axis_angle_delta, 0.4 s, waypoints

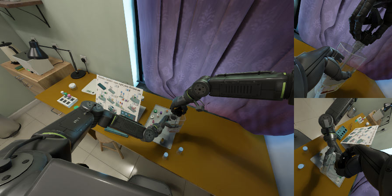R 472 -70 1058, 0 -27 -96, 7 96 -27, 27, tips 12 20 104, 21 59 105, 5 59 105, -8 34 49, -18 33 44. L 469 -75 962, 21 -95 -24, -98 -20 -4, 43, tips 14 -15 105, 17 -71 107, 3 -70 106, -11 -69 102, -23 -70 92. Base. Head 14 49. Camera 130 19 1530, 64 16 -75, 25 -97 0

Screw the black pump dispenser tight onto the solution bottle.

right position: -0.1 0.1 0.1; rotation: 0.00 -0.02 -1.00 56.7; gripper: 1.2; thumb: 0.2 1.4 -0.4; index: -0.1 -0.9 -0.2; middle: 0.0 -0.9 -0.3; ring: 0.0 0.1 0.0; little: 0.0 0.1 -0.1
left position: 0.0 0.0 0.0; rotation: 0.47 -0.36 0.81 0.3; gripper: 2.9; thumb: 0.2 -3.2 -1.1; index: 0.0 0.8 0.0; middle: 0.1 1.6 -0.3; ring: 0.0 0.4 0.0; little: 0.0 0.0 0.0
base: 0.0 0.0 0.1
head: -0.2 0.0
